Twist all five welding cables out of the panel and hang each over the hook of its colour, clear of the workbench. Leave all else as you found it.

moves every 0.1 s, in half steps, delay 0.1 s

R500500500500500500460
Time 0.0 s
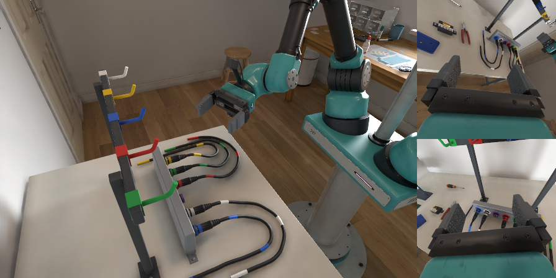C540 R503593378433520428426497567094 L606607308405530495482456588094

R498520486505506495460 L502490502495502507500
R494550467510516485460 L508472503486508516500
R494572451513522477460 L510462503481510524500
R494576449511522475460 L509460505481512526500
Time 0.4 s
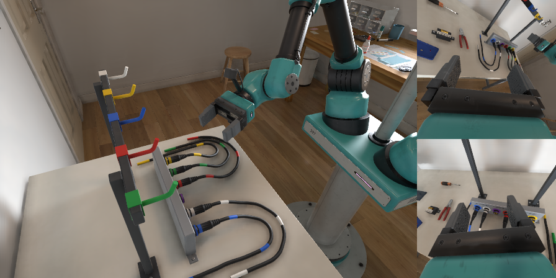C540 R502600373430528435432499573070 L607603308402522497488461591094

R494576449507520473467 L509462505481510526500
R496574449506518470500 L509460505479510526500
R496574449502516468500 L509460505479510526500
R496574449500514468500 L509460505480510528500
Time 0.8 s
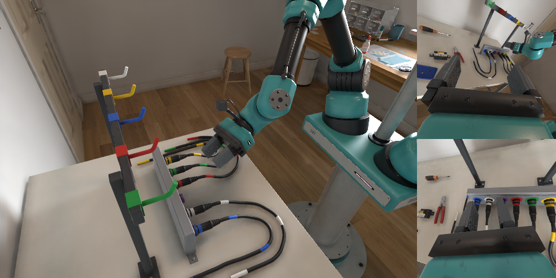C540 R501617362429546447443508582034 L609594309400503502502475597094

R498570451496512467500 L509462505482508528500
R498570449494512467500 L509464505480508528500
R498568451490510469500 L509464505480508528500
R498570449488510468500 L509464505480508528500
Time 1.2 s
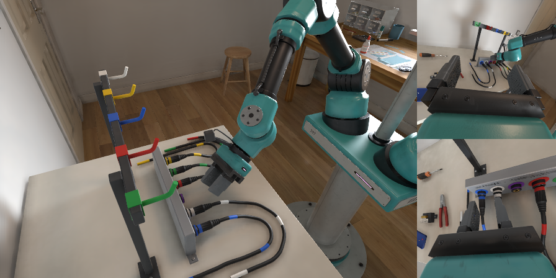C540 R500634349438561451457526586032 L611585310402481510512492599094

R498550464489506476500 L507472505485506520500
R498522486495502489500 L504488502495504509500
L502498500500502504500
hold
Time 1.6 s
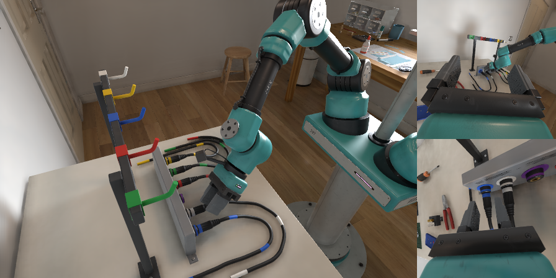C540 R499640344443565450462534586032 L612582311405473515515500599094

hold
R495516491500500496500
R487538474503498492500
R484548470503496492500
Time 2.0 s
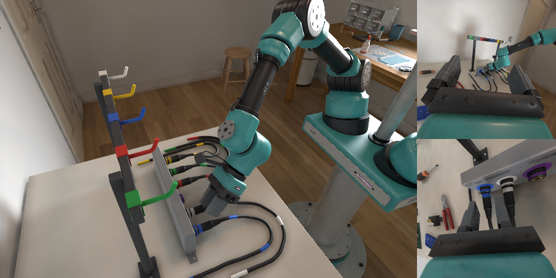C540 R499643343445567450463534586032 L612582311405472515515500599094

R489542478
R494534485
R497526488
R499516492
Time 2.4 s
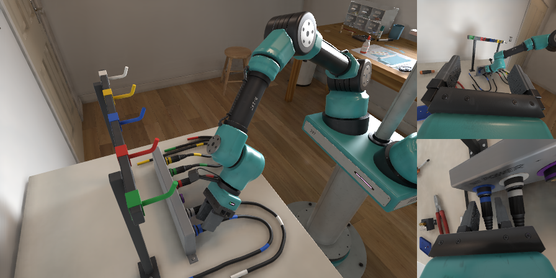C540 R496651338447569450462534586032 L612582311405472515515500599094

hold
R500500500
R500500500500500500468
hold
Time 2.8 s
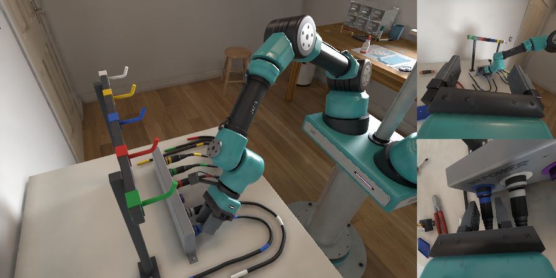C540 R496652337447568450462534586032 L612582311405472515515500599094

R500500500
hold
hold
hold
R500500502515500506500
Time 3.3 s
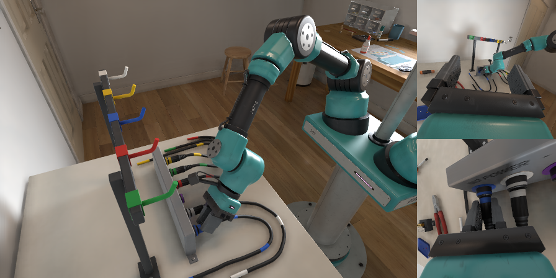C540 R496652337447568450462534586021 L613582311405472515515500599094

R500500502529500514500
R500500502534500516500
R500500502535500514500
R500500502537500515500
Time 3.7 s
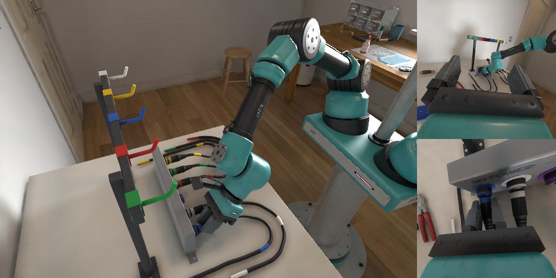C540 R496652337441572464460513591021 L612582311405472515515500599094

R500500502536500517500
R500498502534500516500
R500498502535500514500
R500498504535500514500
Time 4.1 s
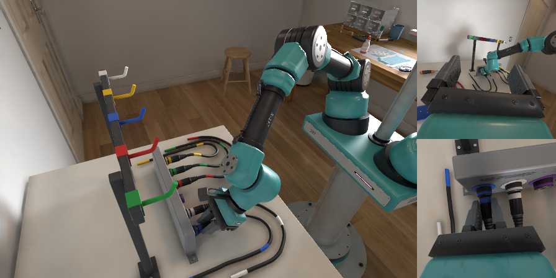C540 R496653337433572483461484591020 L612582311405472515515500599094

R500498502534500516500
R500498504535500514500
R500498504537500515500
R500498504535500514500
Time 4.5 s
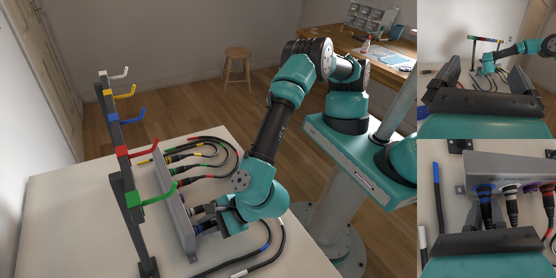C540 R496653337425566501464457583020 L612582311405472515515500599094

R500498502535500514500
R500498502535500514500
R500496504535500514500
R500496504535500514500
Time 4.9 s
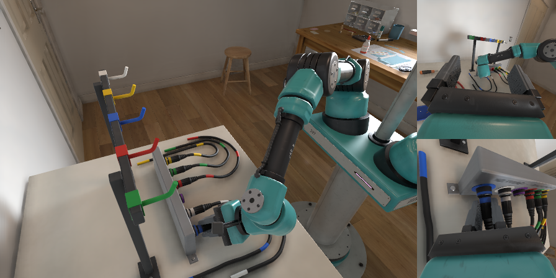C540 R496653338418554517470433568020 L612582311405472515515500599094

R500496504535500514500
R500496504536500517500
R500496504537500515500
R500496504535500514500
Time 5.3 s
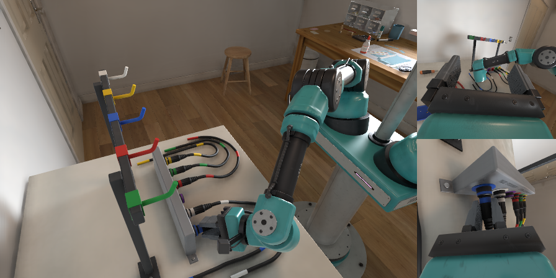C540 R496652338413538529479415549020 L612582311405472515515500599094

R500496502535500514500
R500496502535500514500
R500496504537500515500
R500496504537500515500
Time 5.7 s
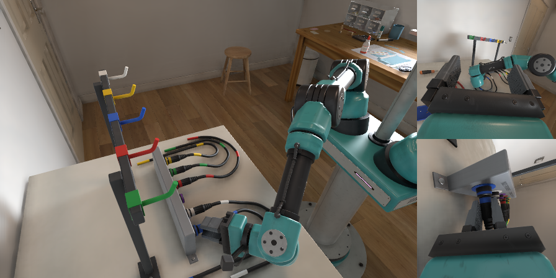C540 R496652338409520537489404525020 L612582311405472515515500599094

R500496502532500516500
R500496502523500511500
hold
hold
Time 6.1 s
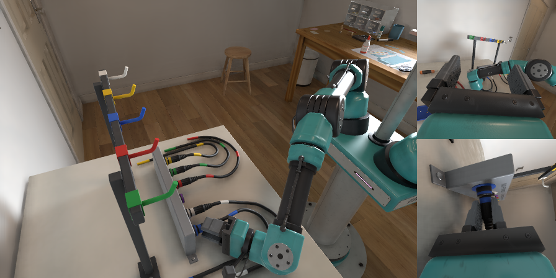C540 R496652338408507539496400508021 L612582311405472515515500599094

R502498502
R504500502
R509500505
R517500508
R527500513
R536500517
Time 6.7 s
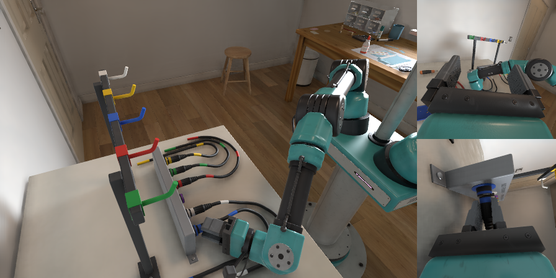C540 R496652338407506537496400507021 L612582311405472515515500599094

R538500517
R535500512502508502500
hold
R529500510
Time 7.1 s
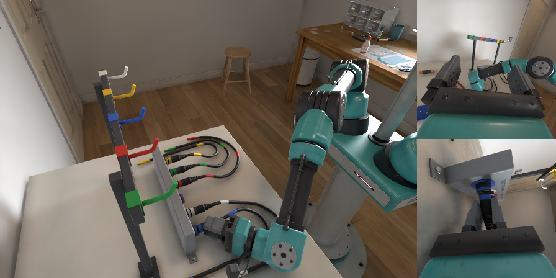C540 R497652339407505536497400506021 L612582311405472515515500599094

R529500510502508500511
hold
hold
hold
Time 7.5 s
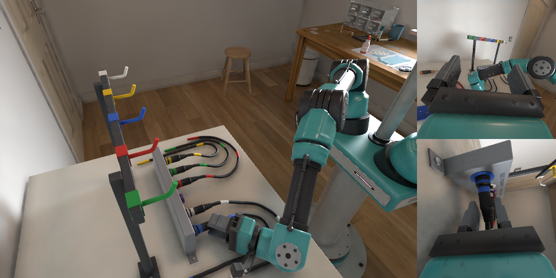C540 R501652340408505538497400505032 L613582311405472515515500599094

R496500500496502500500
R481500494485500494500
R465498488473500489500
R473498491465502486500
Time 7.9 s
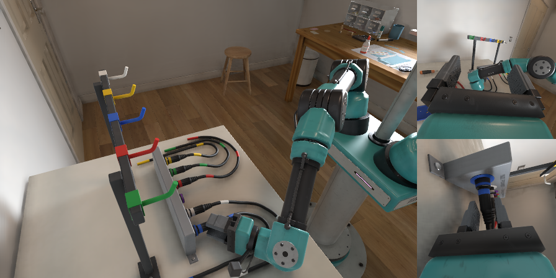C540 R497652339408513538493402516032 L613582311405472515515500599094

R490500497466500484500
R500502500466498484500
R500502500467500486500
R500500500479500491500
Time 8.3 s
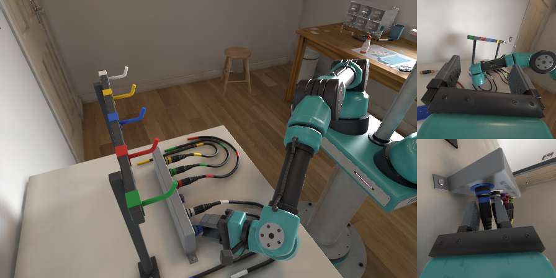C540 R496652338411530533483409538032 L613582311405472515515500599094

hold
hold
R500500500500500500468
hold
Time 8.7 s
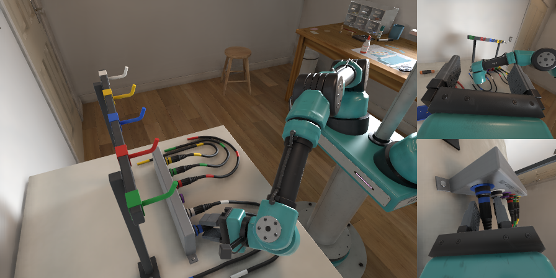C540 R496652338411534531481412543031 L612582311405472515515500599094

R500500500
hold
R500496502502500500500
R500496502515500506500
R500496502529500514500
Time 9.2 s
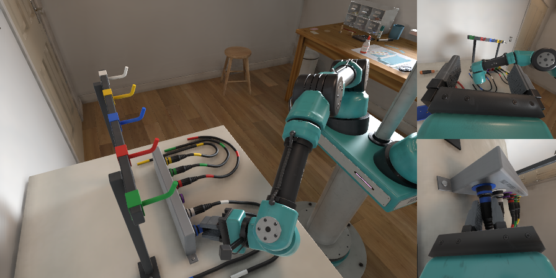C540 R496653338411535531481412543021 L612582311405472515515500599094

R500496502535500514500
R500496502538500517500
R500496504540500517500
R500496502538500517500
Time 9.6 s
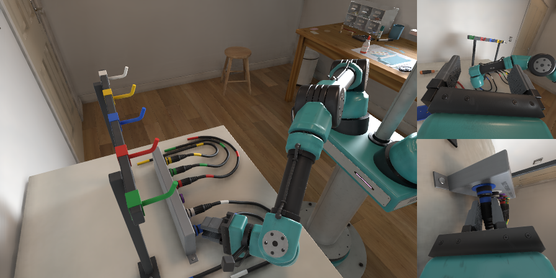C540 R496652338409519537490403524021 L612582311405472515515500599094

R500496502525502511500
hold
R500496502506500503500
hold
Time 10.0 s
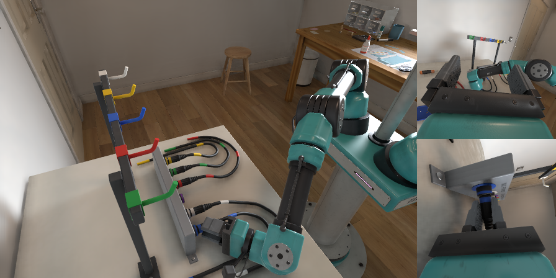C540 R496652338408507539496400508020 L612582311405472515515500599094

hold
R500498502
R502500502
R510500503
R517500508
R527500511
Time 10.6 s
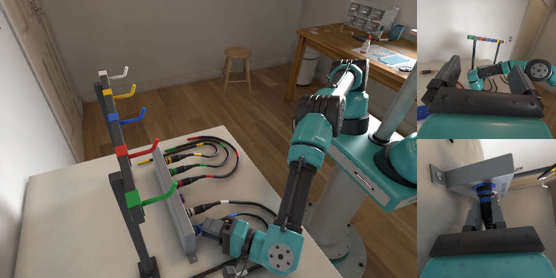C540 R496652338408506539497400507020 L612582311405472515515500599094

R533500514
R535500514
hold
hold
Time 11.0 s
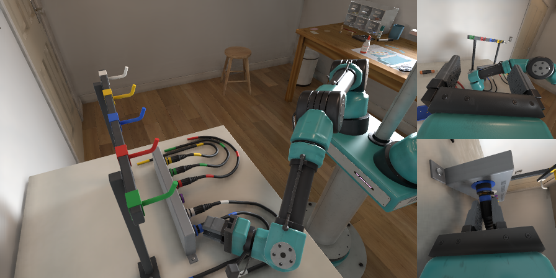C540 R497652339407506536497400507021 L612582311405472515515500599094

hold
R517500506
R504500502
R502500502
hold
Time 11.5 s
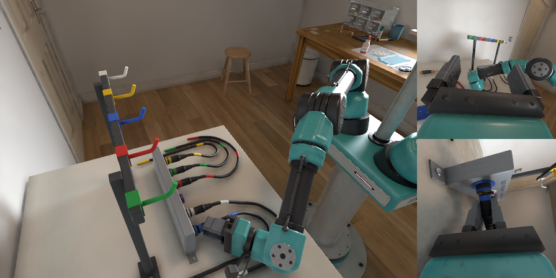C540 R497652338408505538497400506020 L613582311405472515515500599094

hold
R502500502500500500500
R502500500
R508500501500500500500
R512500501
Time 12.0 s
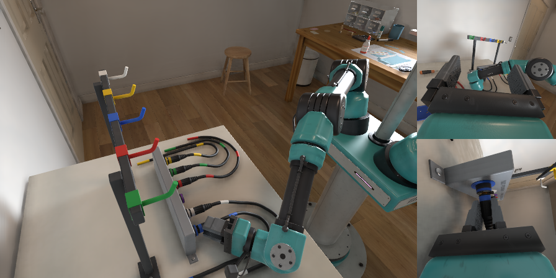C540 R497652338408505538497400506020 L612582311405472515515500599094

R514500502
hold
hold
R512500501490502497500
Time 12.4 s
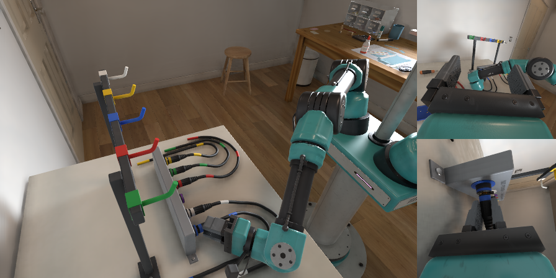C540 R497652338407506537497400507020 L612582311405472515515500599094

R510500501479502491500
R508502501471502488500
R508502501471502488500
R508502501471502488500
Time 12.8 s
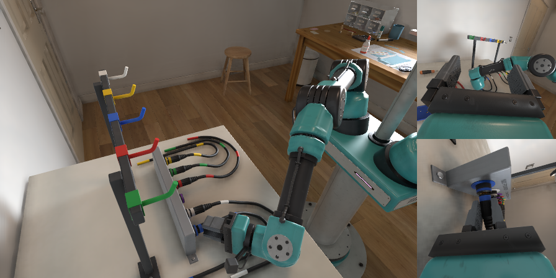C540 R497652338408517535490403522020 L612582311405472515515500599094

R508502501469502486500
R508500501469502486500
R508500501469502486500
R508502501471502486500
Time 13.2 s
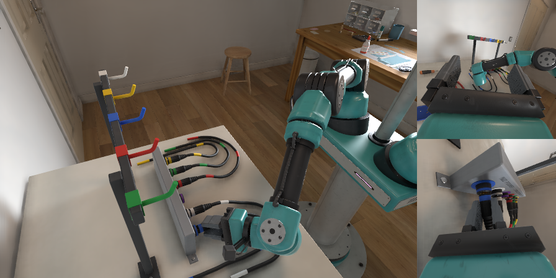C540 R497652338411534529481412543020 L612582311405472515515500599094

R508502501471502486500
R508502501471504486500
R508500501471502486500
R508500501483502492500
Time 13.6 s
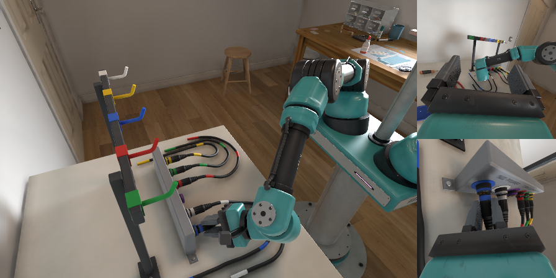C540 R497653338415548521473425561020 L612582311405472515515500599094

hold
hold
R508500501
R508500501500502500512
hold
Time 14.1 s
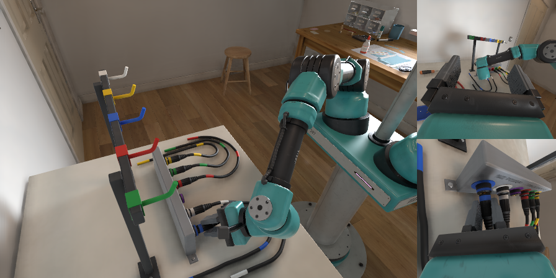C540 R497653338416551518472429565020 L612582311405472515515500599094

hold
hold
R498500500498500498500
R498500500487500492500
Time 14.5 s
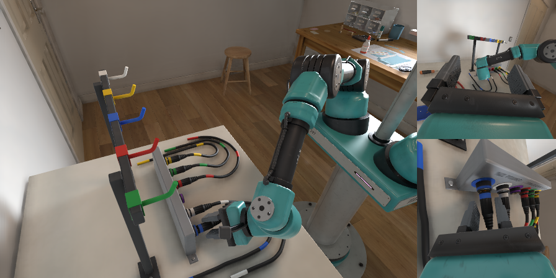C540 R498653338416551519472429565032 L612582311405472515515500599094

R498500500473502487500
R496500500468502484500
R496502500466500484500
R496500500466500484500
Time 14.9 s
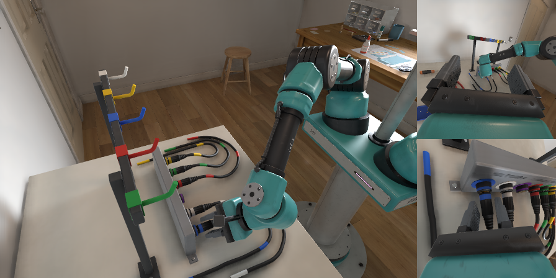C540 R498653338421561509466446577032 L613582311405472515515500599094

R498502498466500484500
R498502498465500486500
R498500500465500486500
R498500498466500484500
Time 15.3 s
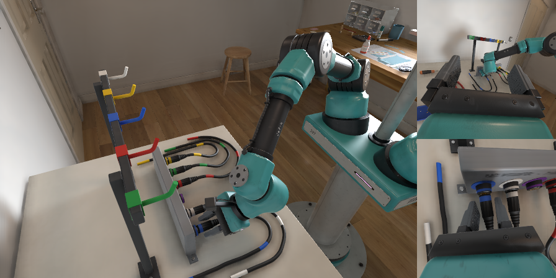C540 R497653338429570491462472588032 L613582311405472515515500599094

R496500498466500484500
R498502500466500484500
R498500500465500486500
R498500500465500486500
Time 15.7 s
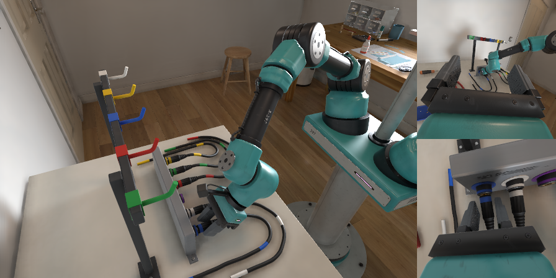C540 R497653338437573473461500592032 L613582311405472515515500599094

R498500498466498484500
R496500498466498484500
R498500498467500486500
R500502500481500492500
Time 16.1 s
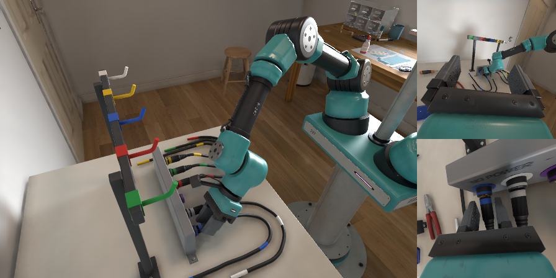C540 R496653337446570454462528588032 L613582311405472515515500599094

hold
R500500500498500500500
R500500498500500500468
hold
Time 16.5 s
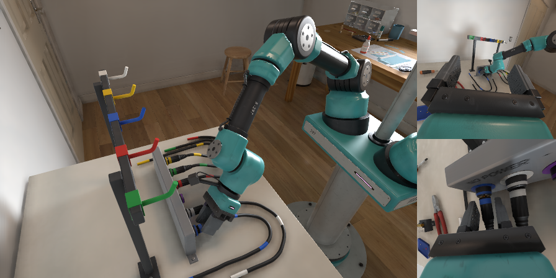C540 R496653337447568450463534586032 L612582311405472515515500599094

R500500500500500500500
hold
hold
hold
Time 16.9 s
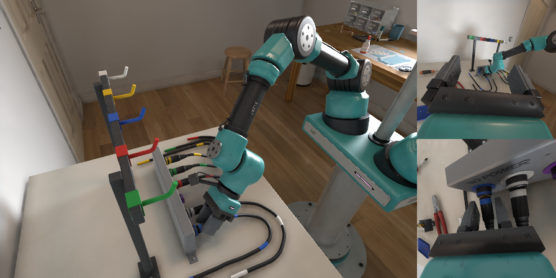C540 R496653337447569450463534586030 L612582311405472515515500599094

hold
hold
R500500500502500502500
R500500500515500506500
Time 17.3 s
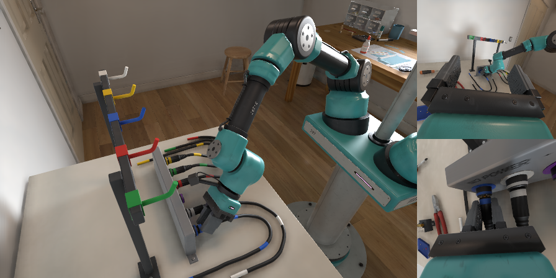C540 R496653337447569450462534586021 L612582311405472515515500599094

R502500502529500512500
R502498502533500514500
R504498502535500514500
R504498502535500514500
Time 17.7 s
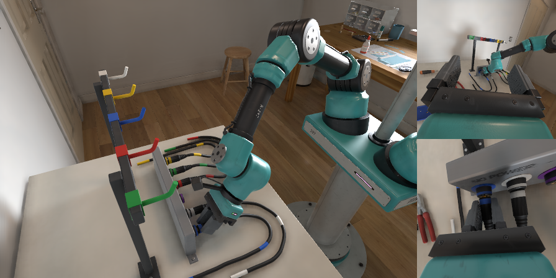C540 R496653337441572464461513591021 L612582311405472515515500599094

R506496503534500516500
R506496503534498516500
R508496503535498514500
R508496503534500516500
